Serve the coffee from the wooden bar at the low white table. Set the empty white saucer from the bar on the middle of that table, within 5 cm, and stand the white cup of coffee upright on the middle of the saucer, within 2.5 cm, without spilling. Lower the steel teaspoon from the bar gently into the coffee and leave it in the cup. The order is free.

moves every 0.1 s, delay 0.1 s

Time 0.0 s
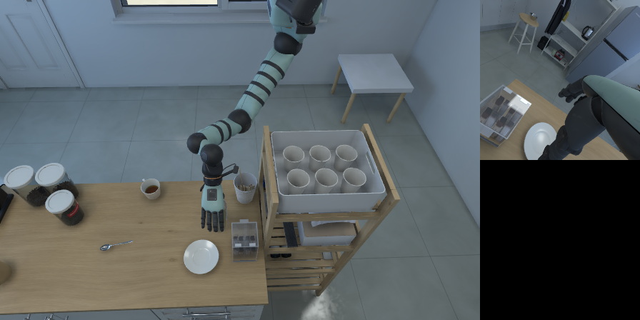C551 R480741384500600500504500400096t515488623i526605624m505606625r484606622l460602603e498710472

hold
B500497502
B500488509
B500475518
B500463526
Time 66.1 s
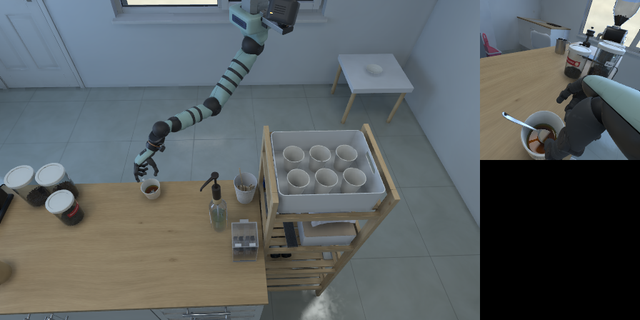C551 R390785456511591461408494461075t515498625i525599626m505577623r488562616l472547599e462758549

Rm500518500r498523501l492537499
Rr499511498
Rl498507497
R500501499l499506497
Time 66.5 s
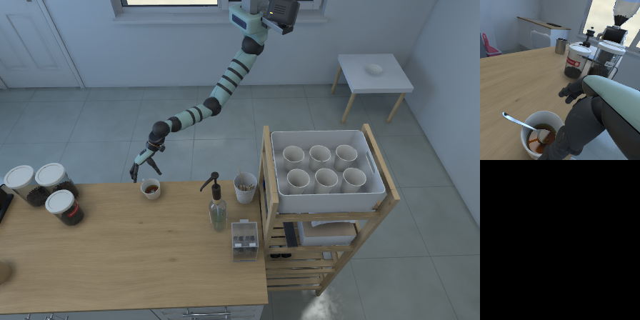C551 R390785456511591461408494461096t515488623i526606624m505605625r484600623l462596606e462758549

R500509496
R501517493
R502523491
R503524491
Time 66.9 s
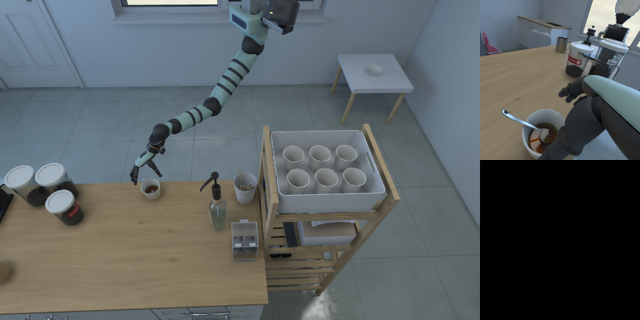C551 R390789454511591461408494461096t515488623i526606624m505606625r484606622l460602603e463758549

R502522492
R501519493
R501515494
R502512495
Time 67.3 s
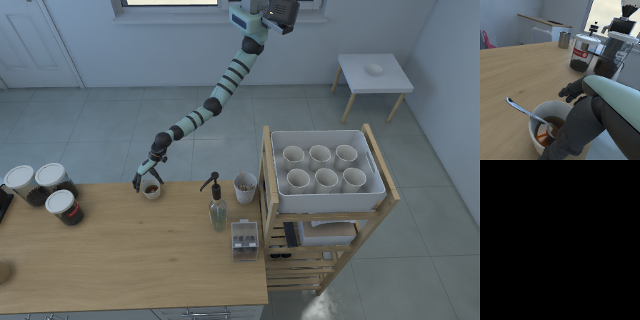C551 R391799450511591461408494461096t515488623i526606624m505606625r484606622l460602603e463756546

R501507497
hold
hold
hold
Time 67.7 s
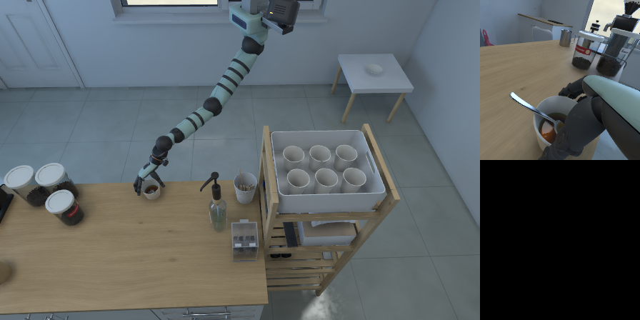C551 R391802449511591461408494461096t515487623i526606624m505606625r484606622l460602603e463755545

hold
Rt499502501
hold
R499500499
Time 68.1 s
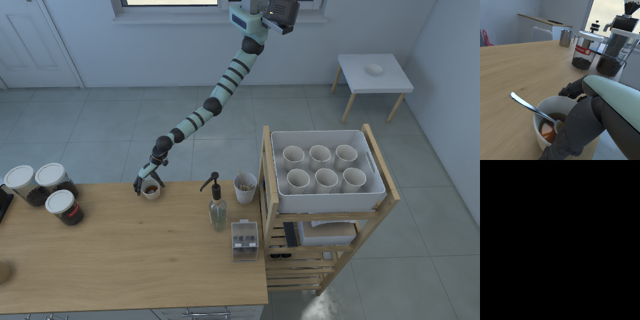C551 R391802449511591461408494461096t515487623i526606624m505606625r484606622l460602603e463755545

hold
Rt500503501
hold
hold
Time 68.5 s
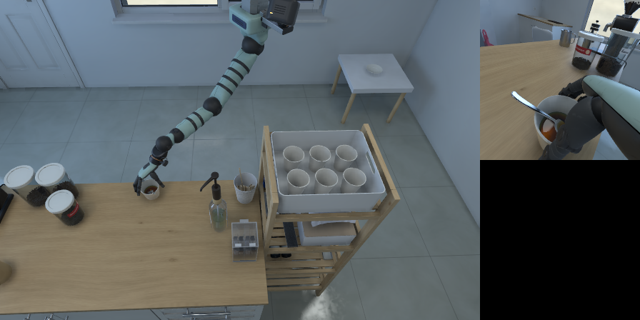C551 R391802449511591461408494461096t515488623i526606624m505606625r484606622l460602603e463755545

Rt500502501i499493501m500496500r500497500l501498501
Ri499489501m500493500r501494500l501495503
Ri499488501m500490500r501491500l502493504
Ri500500501m500489500r501490500l502493503
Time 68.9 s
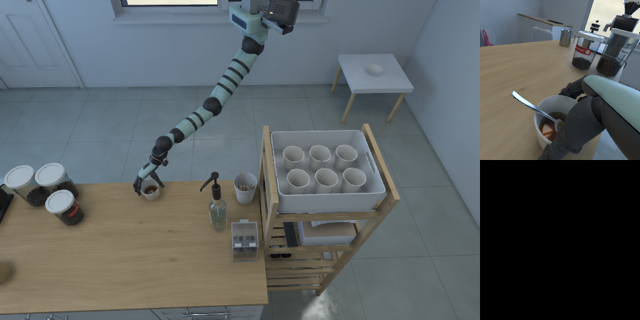C551 R391802449511591461408494461096t515488623i525599625m505602625r484603622l461599605e463755545

Rt500507502i500497501m500499500
Rt500520504i499490501m500499500
Rt501531504i498480501m500497500
Rt501534503i499480501m500494500
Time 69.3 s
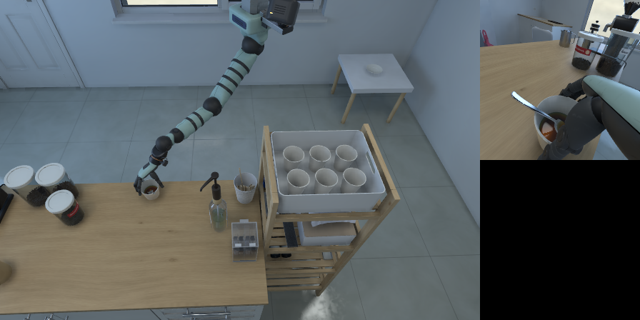C551 R391802449511591461408494461088t515493625i525596626m505596625r485593622l463589609e463755545

R500497500t501533501i498478500m500491500r500499500
R500489500t501530501i498477500m500490500r500497500l500498501
R499479500t502528501m500489500
R499470499t503526501l500497501
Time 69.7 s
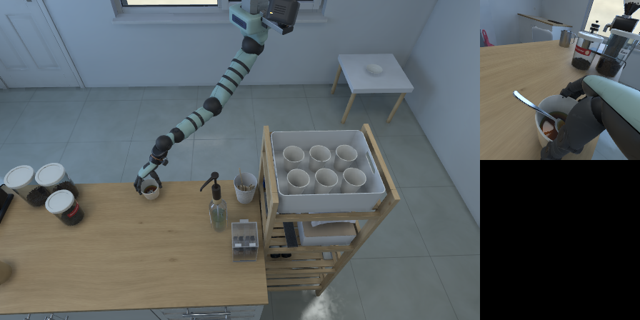C551 R391800449511591461408494461080t514500625i525595625m505596625r485592622l463589609e463755545

R500466500l499500500
R501466501
R501472502
R501480502
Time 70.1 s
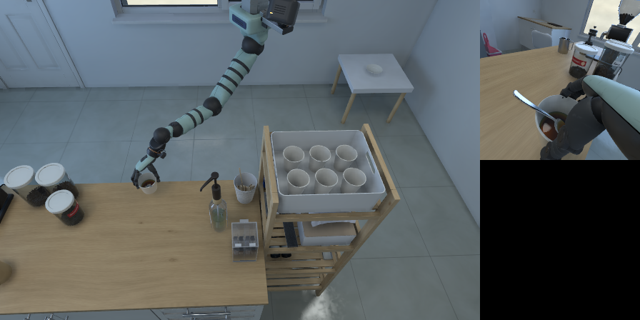C551 R391785449511591461408494462080t514500625i525595625m505595625r485591622l463588609e463754545

R501488501
R500494500
hold
hold
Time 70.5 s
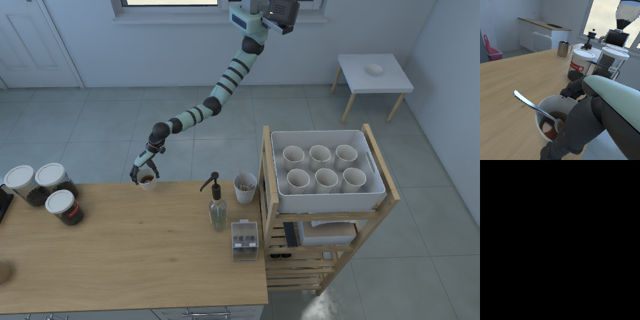C551 R392781450511591461408494461080t514500625i525595625m505595625r485591622l463588609e463754545

hold
B499501501
B496506505
Rt503525501 B492513511
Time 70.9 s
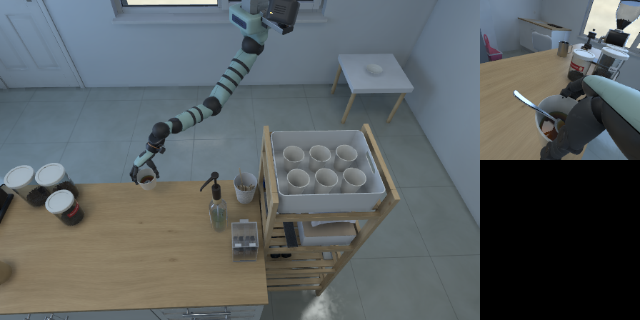C551 R392781450511591461408494461080t514500625i525595625m505595625r485591622l463588609e463754546

B488520516
B485527521
B481533525
B477539530
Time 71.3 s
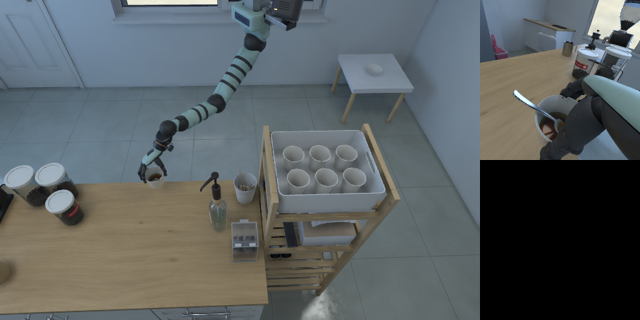C551 R405781454513591461410494456080t515500625i525594625m505595626r485590622l463588609e472754555

B473544534
B470548537
B468551540
B467554543
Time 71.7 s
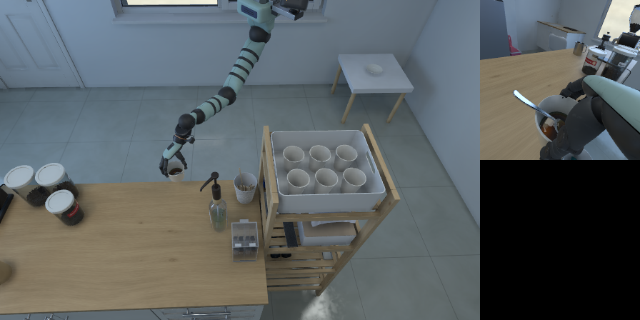C551 R427781463517591463415494448080t515500625i525594625m505595626r485590622l463588609e483754568

R500499500499500500500 B465556545
B464558546
B464558546
B464558546
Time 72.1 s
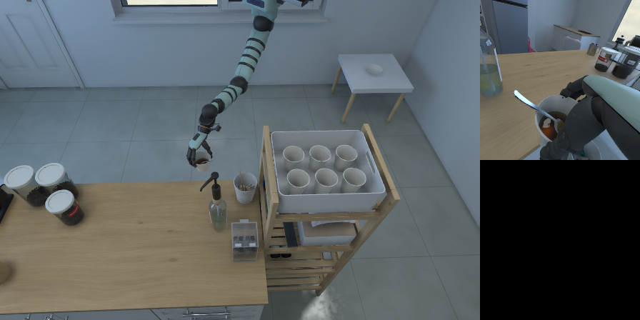C551 R461781483522591465424494436080t515500625i525594625m505595626r485590622l463588609e502754598

B464557545
B465556544
B467554542
B469550539
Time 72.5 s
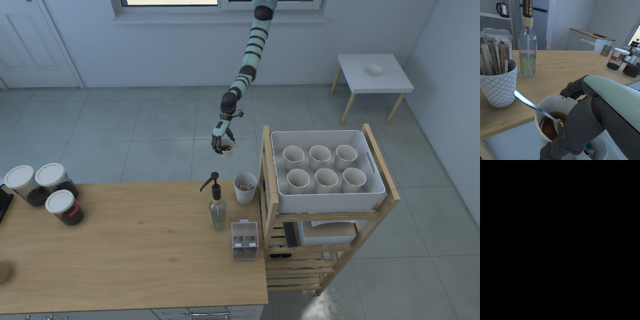C551 R486781502526591468432494427080t515500625i525594625m505595626r485590622l463588609e511754618

B472546536
B475541532
B478536528
B482530524
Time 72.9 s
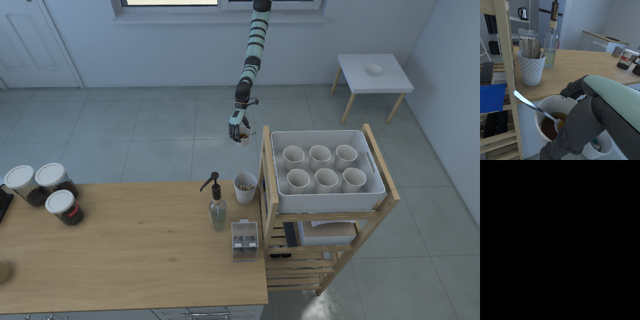C551 R508781525530591472442494419080t515500625i525594625m505595626r485590622l463588609e519754645

B486524519
B490518514
B494511509
B498504504
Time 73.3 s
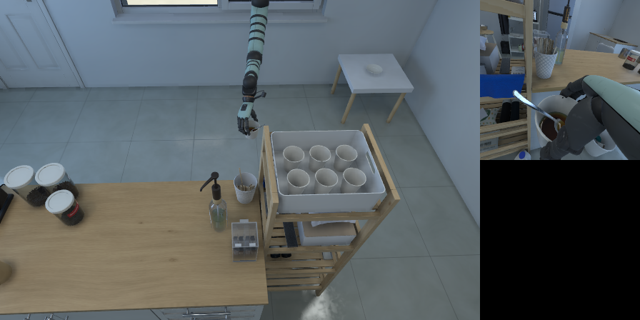C551 R517781535532591473446494416080t515500625i525594625m505595626r485590622l463588609e521754654

Rt502524501i498477500 B501500503
B503498506
B505496512
B507495517
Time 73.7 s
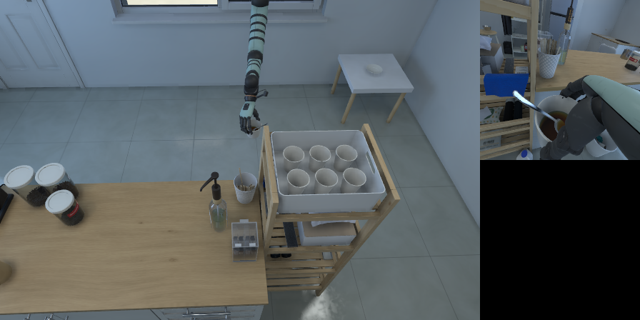C551 R520781534532591474448494415080t515499625i525594625m505595626r485590622l463588609e523754652

B510494522
B512492527
B514490532
R500499499 B516489536
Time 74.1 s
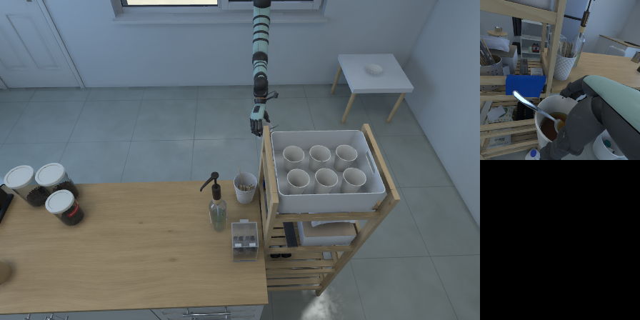C551 R539781530534591476454494411080t515499625i525594625m505595626r485590622l463588609e534754647

B518488541
B520487545
B522486549
B524485553
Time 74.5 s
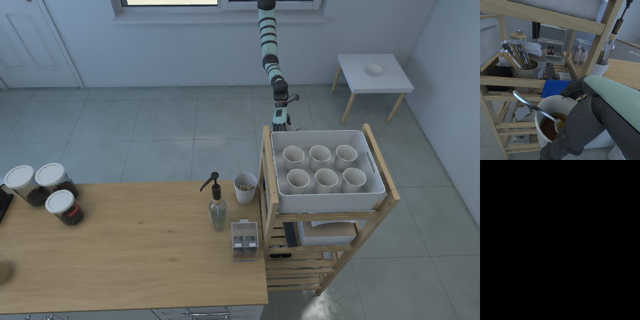C551 R571781525537591481466494406080t515499625i525594625m505595626r485590622l463588609e552754641

B526483557
B527482560
B529482564
B530481567
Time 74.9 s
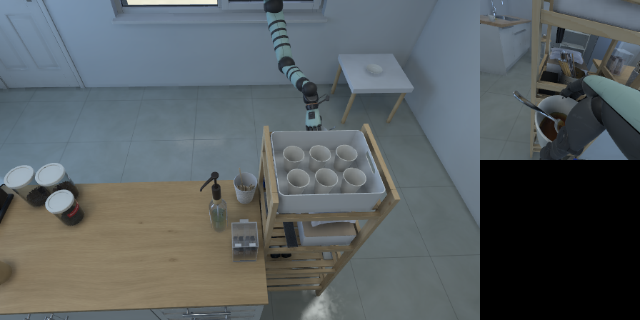C551 R617781525539591488484494402080t515499625i525594625m505595626r485590622l463588609e578754636

B532480570
B533479572
B534479575
B535478578
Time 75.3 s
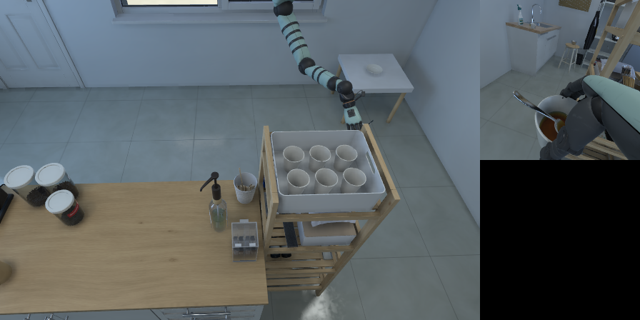C551 R672781537541591497506494400080t515499625i525594625m505595626r485590622l463588609e610754637

B536478580
B537477581
B538477581
B538477583
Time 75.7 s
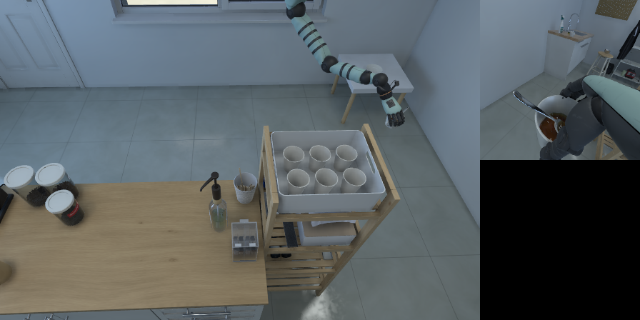C551 R729781565541591507530494405080t515499625i525594625m505595626r485590622l463588609e645754646

B538477584
Rt501524502i499477501m499491500 B539476584
B539476584
B539476585
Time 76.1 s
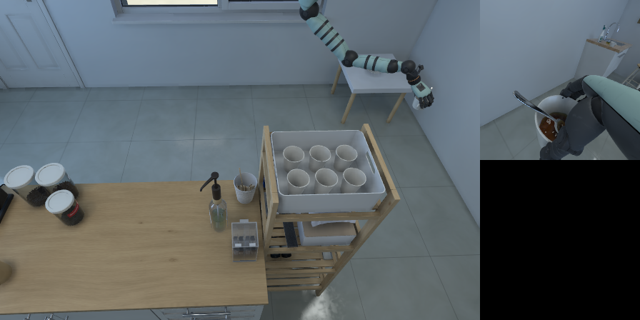C551 R780781608537591517554494416080t514499625i525594625m505595626r485590622l463588609e677754664

B538477584
B538477583
B538477582
B537477581
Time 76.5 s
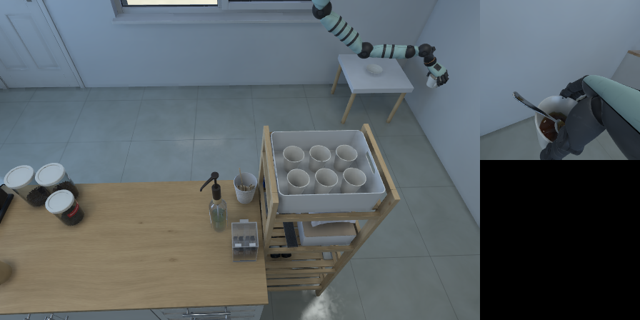C551 R817781662532591526574494433081t514497625i525594625m505594626r485590622l463588609e704754690

B536478580
B535478578
B534479575
Rt503526502i499478500m499492500 B533479572
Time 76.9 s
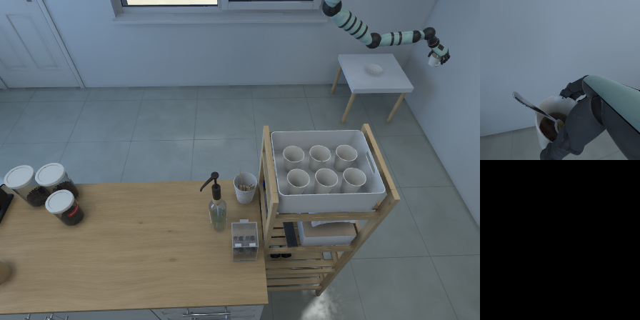C551 R837781714525591533586494450081t514497625i525594625m505594626r485590622l463588609e718754713

B532480570
B531481568
B529482564
Rt504526502m499492500 B527482561
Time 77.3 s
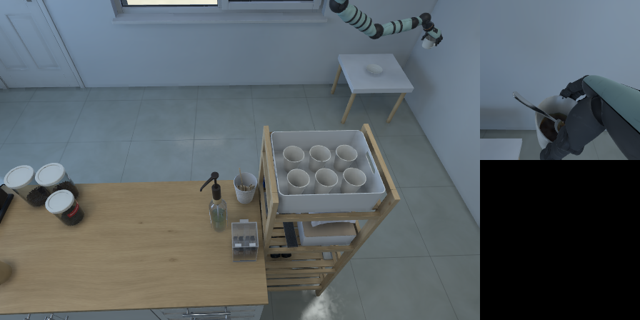C551 R845781776517591538596494473081t514497625i525593625m505594626r485590622l463588609e731754749

Rm499492500 B526483557
Rm499492500 B524484553
Rm499492500 B522486550
Rm499492500 B520487546
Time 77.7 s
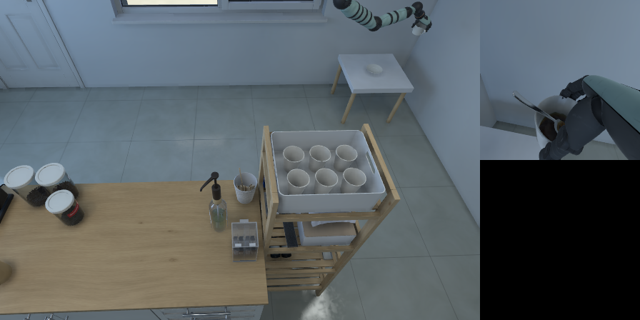C551 R842781815511591540599494488081t515497625i525593625m505594626r485590622l463588609e733754767

Rt502526502m499492500 B519488541
Ri499478501m499492500 B517489537
Ri499478501m499492500 B514490532
Ri499478501m499492500 B512491527
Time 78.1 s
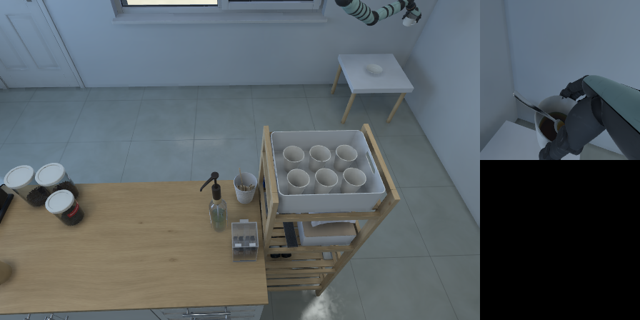C551 R834781851505591541600494502081t515497625i525594625m505594626r485590622l463588609e733754790

Ri499477500m499492499 B510493523
Ri499477500m499492500 B508495518
Ri499477500m499492500 B505496513
Rt501526502i499478501m499492500 B503497508
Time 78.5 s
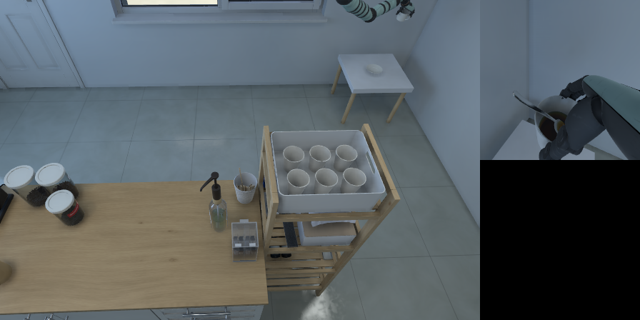C551 R829781865502591541599494508081t515497625i525593625m505594626r485590622l463588609e732754797

Ri499478500m499492499
Ri499478500m499492499
Ri499477500m499492500
Rt503526502i499478500m499492500
